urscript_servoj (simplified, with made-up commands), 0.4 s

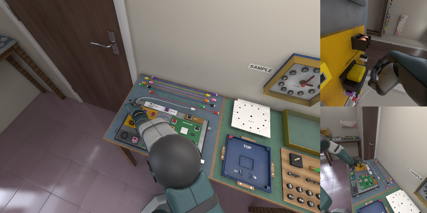R joints -102 57 93 -38 -64, -71 708 42, 39 74 -54, -85 52 10, 0, tips 17 41 106, 20 50 107, 6 44 73. Torso joints 640. Base. Head 77 58. Camera -45 239 743, 11 51 -85, 98 -22 0
servoj([-1.7869, 0.9872, 1.6272, -0.6586, -1.1191])
rq_move(255)
set_thumb([0.017, 0.041, 0.106])
set_index([0.020, 0.050, 0.107])
set_middle([0.006, 0.044, 0.073])
set_torso([0.640])
set_base([0.000, 0.000, 0.0000])
set_head([1.3499, 1.0187])

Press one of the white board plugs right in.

servoj([-1.7838, 1.0295, 1.6019, -0.6673, -1.1166])
rq_move(254)
set_thumb([0.020, 0.056, 0.095])
set_index([0.023, 0.035, 0.096])
set_middle([0.006, 0.044, 0.069])
set_base([0.000, 0.000, 0.0003])
set_head([1.3475, 1.0188])
